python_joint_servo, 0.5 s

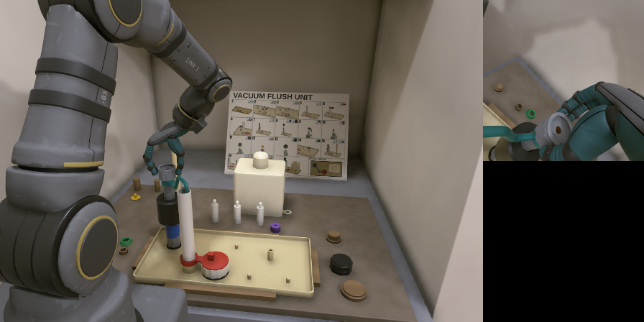R joints 8 20 -6 103 40 72 -121, 438 15 220, 0 -1 -100, 1 100 -1, 39, tips 13 13 104, 18 65 105, 3 65 106. Torso joints 573. Base. Camera -222 -237 541, 91 12 -40, 13 -99 0
arm.servo_j([0.137, 0.343, -0.103, 1.803, 0.697, 1.251, -2.116])
arm.gripper.move(0.039)
arm.move_thumb(0.013, 0.013, 0.104)
arm.move_index(0.018, 0.065, 0.105)
arm.move_middle(0.003, 0.065, 0.106)
torso.move(0.573)
base.move(0.000, 0.000, 0.000)

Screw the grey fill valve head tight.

arm.servo_j([0.143, 0.398, -0.086, 1.724, 0.640, 1.349, -2.209])
arm.gripper.move(0.015)
arm.move_thumb(0.016, 0.047, 0.094)
arm.move_index(0.017, 0.041, 0.099)
arm.move_middle(0.004, 0.051, 0.102)
